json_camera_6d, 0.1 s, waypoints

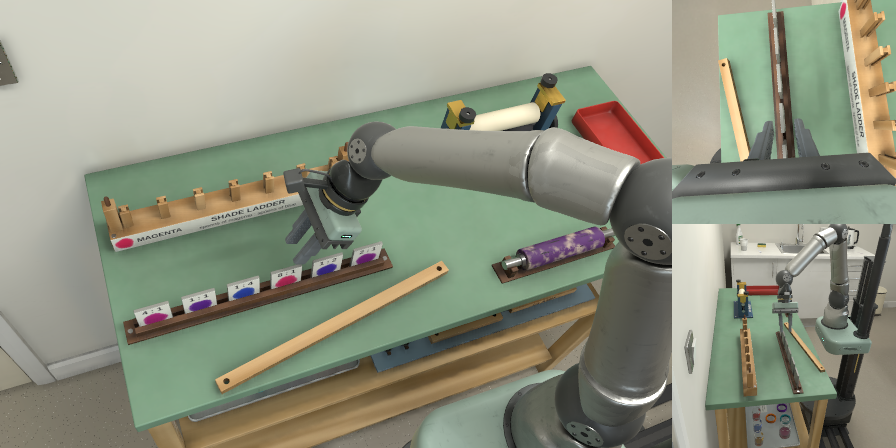R -59 36 955, -51 60 62, -36 -80 48, 28. Base. Camera 940, 10 -55 -83
{"arm": {"position": [-0.059, 0.036, 0.955], "rotation": [-0.787, -0.024, -0.617, -0.355, -0.800, 0.484], "gripper": 0.028}, "base": [0.000, 0.000, 0.000]}

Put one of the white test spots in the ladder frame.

{"arm": {"position": [-0.068, 0.055, 0.974], "rotation": [-0.787, -0.024, -0.617, -0.355, -0.800, 0.484], "gripper": 0.028}, "base": [0.000, 0.000, 0.000]}
